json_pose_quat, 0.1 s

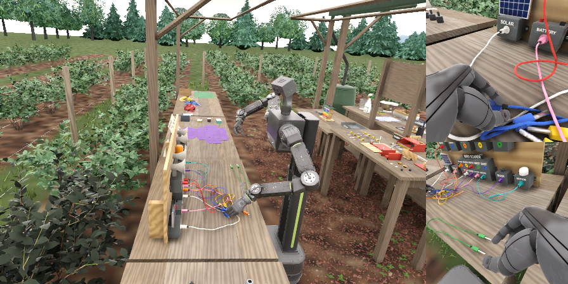R 275 -371 1021, -36 66 -66, 93 33 -17, 11, tips 13 22 104, 13 56 105, 6 36 63, -8 34 56, -18 33 50. L 445 412 825, 57 -35 -74, -53 -85 0, 3, tips 13 -28 104, 13 -50 105, 6 -37 62, -8 -34 55, -18 -33 50. Base. Camera 650 1736 1739, -7 -93 -35, -100 6 5
{"right": {"position": [0.275, -0.371, 1.021], "rotation": [0.378, -0.552, -0.724, -0.167], "gripper": 0.011, "thumb": [0.013, 0.022, 0.104], "index": [0.013, 0.056, 0.105], "middle": [0.006, 0.036, 0.063], "ring": [-0.008, 0.034, 0.056], "little": [-0.018, 0.033, 0.050]}, "left": {"position": [0.445, 0.412, 0.825], "rotation": [0.097, 0.897, -0.258, 0.345], "gripper": 0.003, "thumb": [0.013, -0.028, 0.104], "index": [0.013, -0.050, 0.105], "middle": [0.006, -0.037, 0.062], "ring": [-0.008, -0.034, 0.055], "little": [-0.018, -0.033, 0.050]}, "base": [0.000, 0.000, 0.000]}

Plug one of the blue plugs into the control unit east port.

{"right": {"index": [0.013, 0.057, 0.105], "little": [-0.017, 0.033, 0.050]}, "left": {"position": [0.438, 0.401, 0.822], "rotation": [0.097, 0.898, -0.258, 0.344], "gripper": 0.010, "thumb": [0.012, -0.023, 0.104], "index": [0.013, -0.056, 0.105]}}
